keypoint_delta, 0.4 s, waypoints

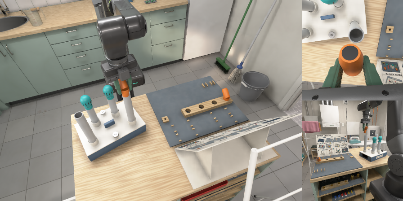R -123 466 481, 0 100 0, 87 0 49, 33. Base. Camera 800, -4 74 67, 100 5 0

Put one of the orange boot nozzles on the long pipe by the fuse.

R392463456512501504487501494 B500500500
